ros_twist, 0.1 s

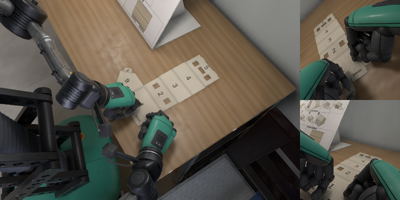R 406 -66 11, -7 64 -76, 80 50 34, 0, tips 21 44 81, 17 50 125, 6 43 74, -10 40 66, -22 39 60. L 338 -35 6, -14 -5 -99, -95 -26 15, 5, tips 18 -33 106, 18 -62 108, 6 -44 72, -10 -41 65, -21 -39 58. Base. Camera 362 -306 659, 9 41 -91, 96 -28 -3

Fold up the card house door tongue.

right_twist: {linear: {x: 0.000, y: 0.000, z: 0.000}, angular: {x: 0.00, y: 0.00, z: 0.00}}
right_gripper: {position: 0.000}
right_thumb: {thumb_x: 0.000, thumb_y: 0.000, thumb_z: 0.000}
right_index: {index_x: 0.000, index_y: 0.000, index_z: 0.000}
right_middle: {middle_x: 0.000, middle_y: 0.000, middle_z: 0.000}
right_ring: {ring_x: 0.000, ring_y: 0.000, ring_z: 0.000}
right_little: {little_x: 0.000, little_y: 0.000, little_z: 0.000}
left_twist: {linear: {x: -0.016, y: -0.008, z: -0.008}, angular: {x: 0.17, y: -0.57, z: 0.00}}
left_gripper: {position: 0.005}
left_thumb: {thumb_x: 0.000, thumb_y: 0.000, thumb_z: 0.000}
left_index: {index_x: 0.000, index_y: 0.000, index_z: 0.000}
left_middle: {middle_x: 0.003, middle_y: 0.005, middle_z: 0.015}
left_ring: {ring_x: 0.001, ring_y: 0.001, ring_z: 0.013}
left_little: {little_x: -0.001, little_y: -0.001, little_z: 0.009}
cmd_vel: {linear: {x: 0.000, y: 0.000}, angular: {z: 0.00}}
